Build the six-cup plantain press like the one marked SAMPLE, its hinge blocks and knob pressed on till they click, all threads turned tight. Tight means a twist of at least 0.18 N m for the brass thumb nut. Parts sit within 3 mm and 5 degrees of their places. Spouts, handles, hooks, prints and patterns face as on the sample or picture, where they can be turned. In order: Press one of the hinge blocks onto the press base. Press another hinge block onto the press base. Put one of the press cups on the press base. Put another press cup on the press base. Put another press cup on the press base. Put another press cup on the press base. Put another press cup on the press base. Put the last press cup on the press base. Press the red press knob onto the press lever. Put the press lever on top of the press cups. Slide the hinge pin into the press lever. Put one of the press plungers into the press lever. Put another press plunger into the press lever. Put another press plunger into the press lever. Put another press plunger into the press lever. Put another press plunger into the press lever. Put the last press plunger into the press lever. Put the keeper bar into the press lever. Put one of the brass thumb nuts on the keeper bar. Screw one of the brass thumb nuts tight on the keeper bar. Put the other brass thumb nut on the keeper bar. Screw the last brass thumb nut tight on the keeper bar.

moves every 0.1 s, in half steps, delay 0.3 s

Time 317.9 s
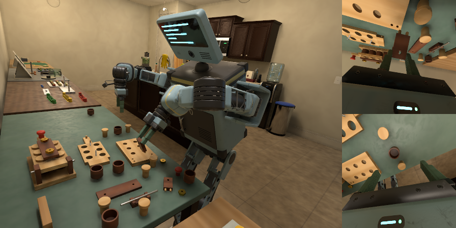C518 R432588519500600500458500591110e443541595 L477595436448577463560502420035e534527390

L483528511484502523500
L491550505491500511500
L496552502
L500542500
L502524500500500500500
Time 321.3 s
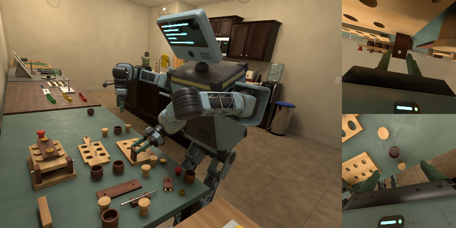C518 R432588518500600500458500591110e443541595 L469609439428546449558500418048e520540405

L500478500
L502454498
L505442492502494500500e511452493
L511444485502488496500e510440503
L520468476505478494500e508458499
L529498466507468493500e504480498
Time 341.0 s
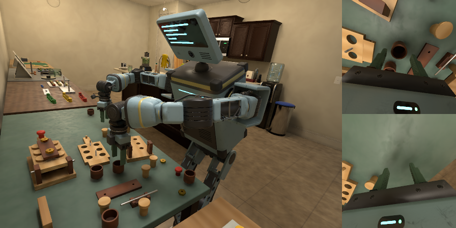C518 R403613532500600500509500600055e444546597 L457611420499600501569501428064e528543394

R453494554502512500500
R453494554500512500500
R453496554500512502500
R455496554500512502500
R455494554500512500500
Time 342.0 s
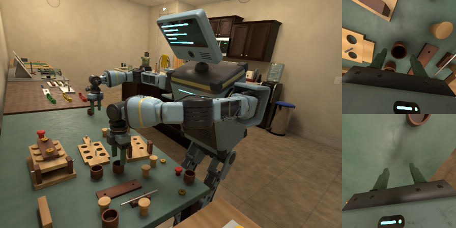C518 R377610562500600500531500595055e445546599 L457611420499600501569501428064e528543394

R455492552502512500500
R475486534500512500500
R505486509500510500500
R538480475502508502500
R563478445
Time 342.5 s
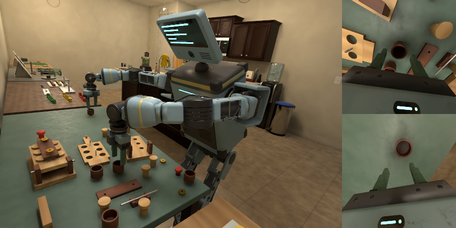C518 R365608576500600500542500591055e440545592 L457611420499600501569501428064e528543394

R576476431500500500500
R581478427
R581478427
R581478427
R583478427
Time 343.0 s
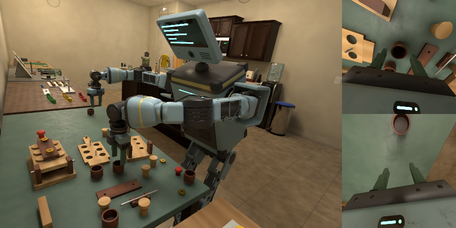C518 R379602565499600501546500589055e447545600 L457611420499600501569501428064e528543394

R583478425
R581476425
R581478427
R583478427
R583478427
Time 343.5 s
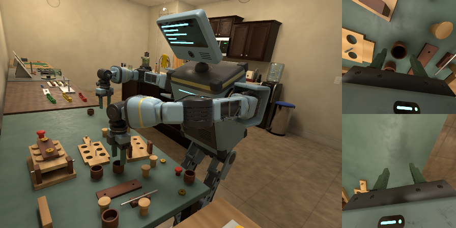C518 R401596545499600501546500589055e451545605 L457611420499600501569501428064e528543394

R579478429
R575478430
R561482443e472486471
R544488462e480484478
R524494478
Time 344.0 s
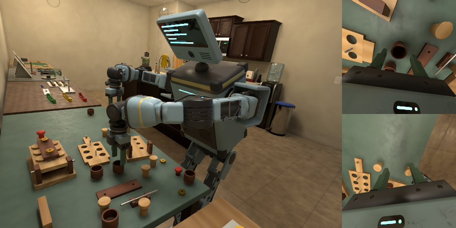C518 R423590526499600500546500589055e447544601 L457611420499600501569501428064e528543394

R509500493
hold
R500500500
hold
L500512498
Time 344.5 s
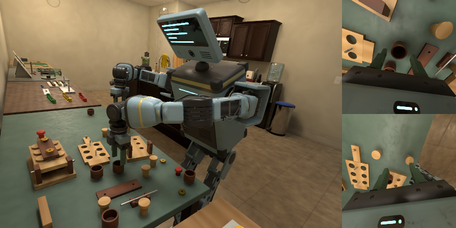C518 R432588519500600500546500589055e443541595 L457611420499600501569501428064e528542394

L500530500
L500538500
L500536500
L500524500
L500510500
hold
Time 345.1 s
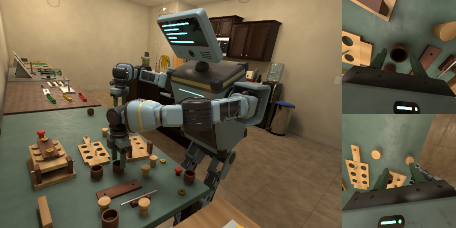C518 R432588519500600500546500589055e443541595 L457616420499600501569501428064e528545394

L500500500500500500460
L500500500500500500460
L500500500500500500460
L500500500500500500490
L500500500500500500490
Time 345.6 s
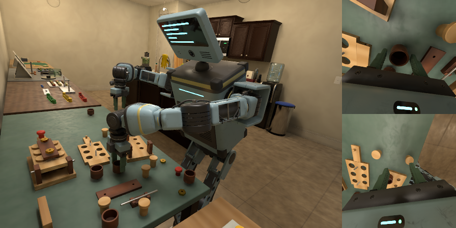C518 R432588519500600500546500589055e443541595 L457620420499600501569501428057e528547395

L500500500500500500490
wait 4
L500480500
L500458500
L500442500
L502438500
L501436506
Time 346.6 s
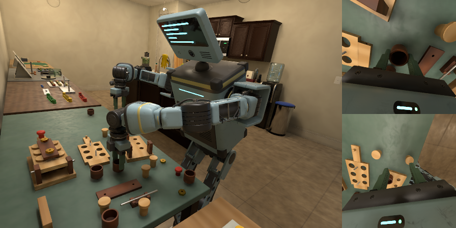C518 R432588519500600500546500589055e443541595 L457617420499600501569501428047e528546394

L504440518
L510446543
L518456564
L523464580
L524466589
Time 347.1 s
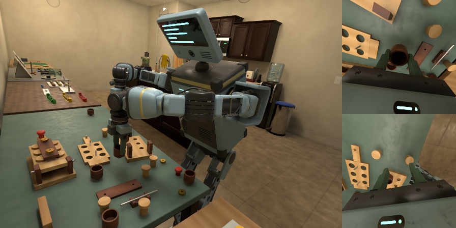C518 R432588519500600500546500589055e443541595 L458600423499600501569501428047e529537394

L524470589
L523478584500502500500
L518506564
L513534539e487508515
L504554518
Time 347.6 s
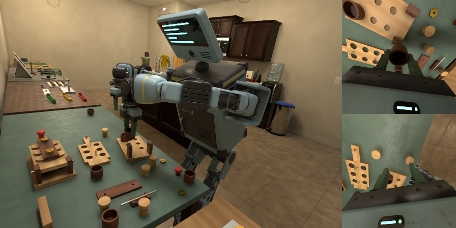C518 R432588519500600500546500589055e443541595 L464591446499600500569501427047e526531399

L502562504
L500562500
L500564500
L498560498
R496502500500500500500 L495564493
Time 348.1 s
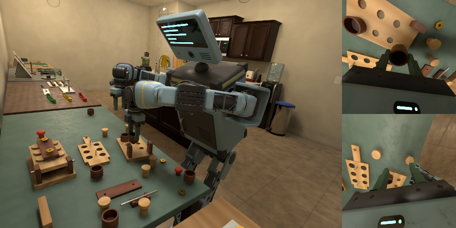C518 R432588519500600500546500589055e443542595 L466600454499600500568501427047e522534403

Re500496502 L493544491
hold
hold
hold
hold
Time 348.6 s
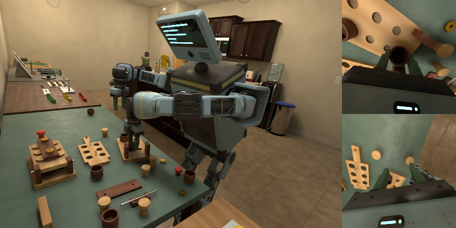C518 R431588519500600500546500589055e443542595 L466613454500600501568501427046e521541403

hold
R485506515500500500509 L501496512509494493500
R467512531 L504494526517488485500
R448518548 L505494535522486480500
R433522558 L503494536522486480500
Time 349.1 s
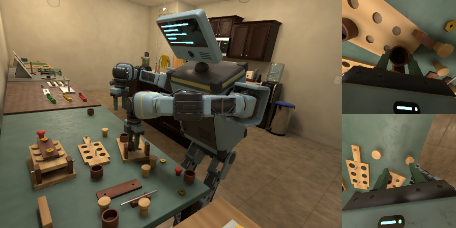C518 R432588519499600500546500589055e443542595 L466613454499600500568501427046e521541403

R428524564 L503494536524486480500
R428524566 L505496537524484480500
R426524568 L503498536524484480500
R426524568 L501500536526486482500
R426524566 L501504536526486482500
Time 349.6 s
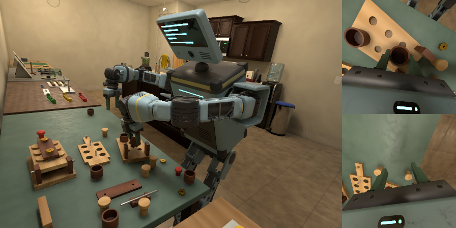C518 R415593534500600500546500589064e449544602 L467611463516596523578502438046e519547406

R426524566 L503506536526484482500
R426524566 L503506536526484482500
R426524566 L501506534526484484500
R426524566 L499510530523486486500
R426524566 L500510524519490490500
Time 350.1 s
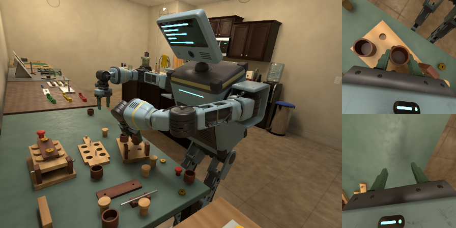C518 R394600552500600500546500589064e451545605 L467612473526583549587501450046e519557409

R426524566 L501504516510494495500
R426524564e465498463 L499500506
R428522562e458494454
R433520556
R448516542
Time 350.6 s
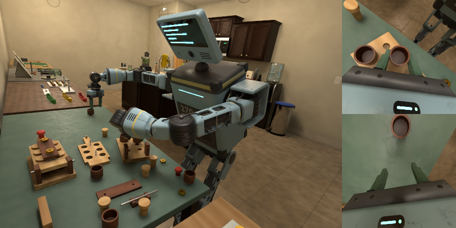C518 R373607570500600500546500589064e446546600 L467614480528571564591501459046e520566410

R468514525 L500498498500500500500
R483510511
hold
hold
hold
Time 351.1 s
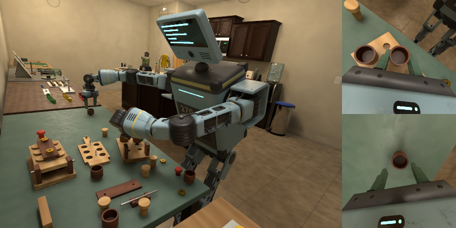C518 R360612582500600500546500589064e437546587 L467614479528571564591501459046e520566410

R500500500
L500504502
L500508502
L500512500
L500512500
L500510500
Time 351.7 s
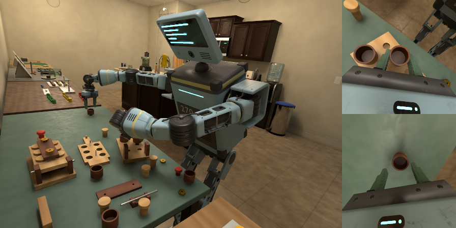C518 R359612582500600500546500589064e436546586 L467614479528571564591500459046e520566410

L500510500
L500510500
L500510500
L500506500
hold
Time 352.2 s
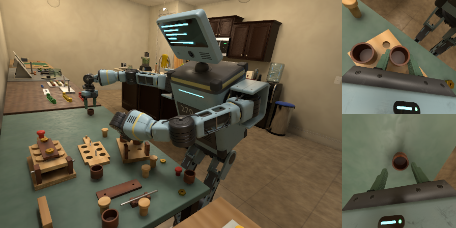C518 R359612582500600500546500589064e436546586 L467617479528571564591500459046e520568411

hold
L500500500500500500510
hold
hold
hold
hold
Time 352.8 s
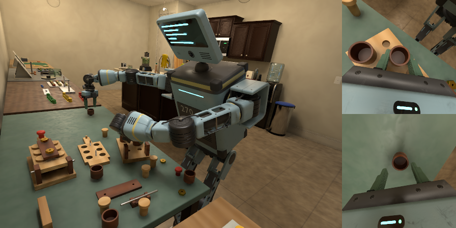C518 R359612582500600500546500589064e436546586 L467619479528571564591500459048e520568411

hold
R495516508 L500480500
R493532515 L500456500e497472490
R495538512 L500442500e495462488
R498534504500500500460 L500438498500500500508
R500520500500500500460 L497436490498502502500
R500506500500500500460 L490444475494506503500
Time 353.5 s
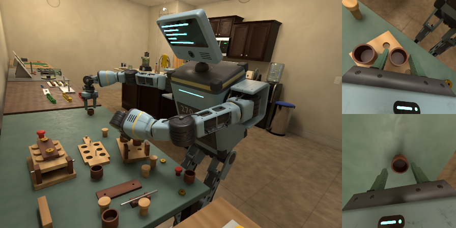C518 R359616584500600500545500589064e435548584 L467614479528571564591501459056e520566410

R500502500500500500460 L480466450487512509500
R500502500500500500490 L471490425481518512500
R500502500502500500490 L466504413477520514500
R500502500502500500490 L464510410476520516500
R500502500500500500500 L464512410476520518500
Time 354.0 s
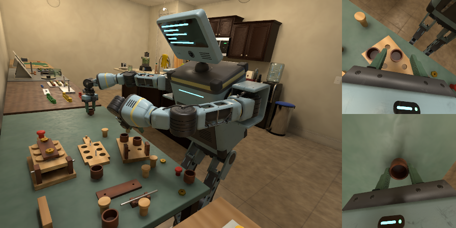C518 R358620584500600500545500589046e434550582 L465599474528576559589502455064e519555408

L462510408476520518500
L462510408476520518500
L462510410478520518500
L462510410478520520500
L460508410480520522500
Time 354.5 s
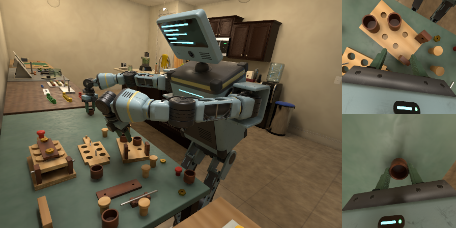C518 R358620584500600501546500589046e434550582 L457601451525589538580503440064e516548411

L460506410480520522500
L462510412480520522500
L463518420482518520500
L468526431484514517500
L479532460491510509500
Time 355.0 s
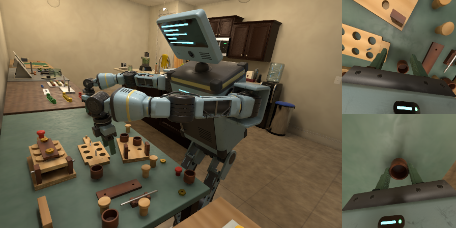C518 R358620584500600501546500589046e434550582 L445603423511599513565503424064e516545412

L491534483495504506500
L496522496
L500508498500500500500
hold
L500500502
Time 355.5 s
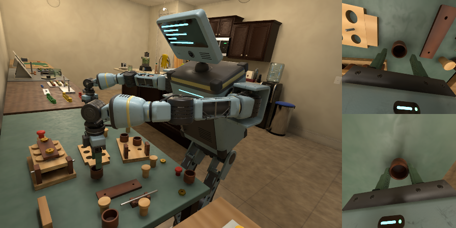C518 R358620584500600501545500589046e434550582 L439610409499600501556501417064e516548412

hold
hold
R504480498
R509460493
R524458478
R541470464
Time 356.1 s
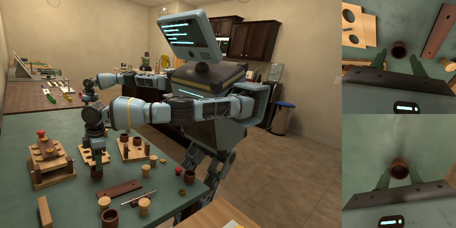C518 R358620584500600501545500589046e434550582 L439611408499600501556501417064e516549413

R555478451500498500500
R566486440
R573490430498498498500
R577492427498496498500
R579492427
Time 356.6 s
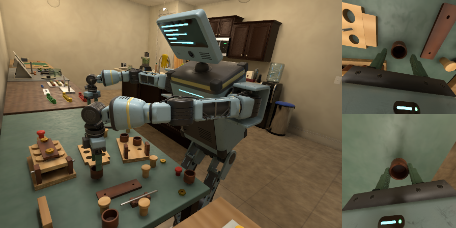C518 R367611577499600501545499589046e442546594 L439611408499600501556501417064e516549413

R579492427
R579492425498498498500
R579492427
R579492427498496498500
R579492425
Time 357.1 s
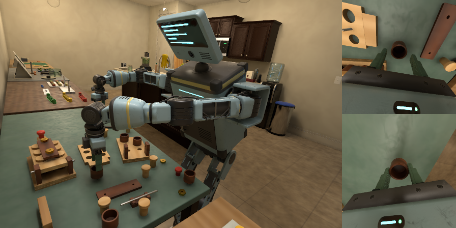C518 R388609558499600501543500590046e450546604 L439611408499600501556501417064e516549413

R579492427500498498500
R577492427500498498500
R577492427
R579490427500496498500
R579490427e467490463 Le498500500
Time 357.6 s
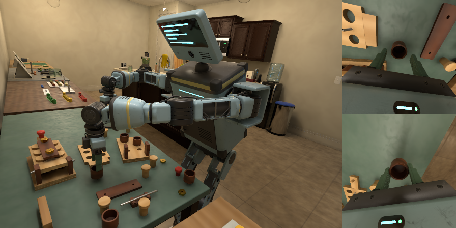C518 R410606538499600500541500591046e451546604 L439611408499600501556501417064e516549413

R577492429498498500500
R577488427498498500500
R579492427
R577492427500498500500
R577490429e456480414
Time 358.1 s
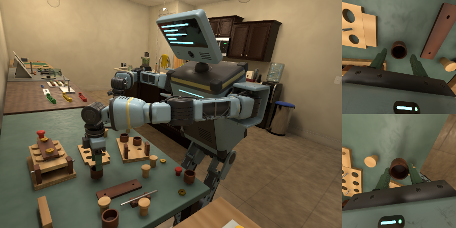C518 R431604518499600500539500592046e443544595 L439611408499600501556501417064e516549413

R575492430500498500500e458478408
R570498434e465484402
R557516447500498498500e476498413
R533540467e484512450
R513558487e492524475
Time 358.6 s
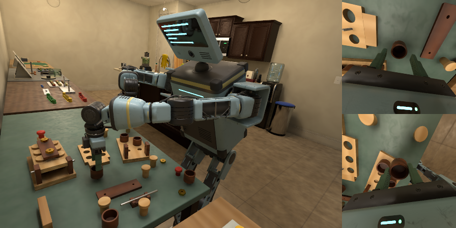C518 R451601500499600500538501593046e430539572 L439611408499600501556501417064e516549413

R502552498498500500500
R500534500
R500516500
hold
R500500500
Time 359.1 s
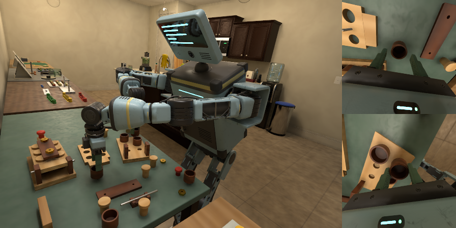C518 R462612490500600500536500593046e427543559 L439611408499600501556501417064e516549412

hold
R500502500
R500506500
R500508500
R500510500
R500510500
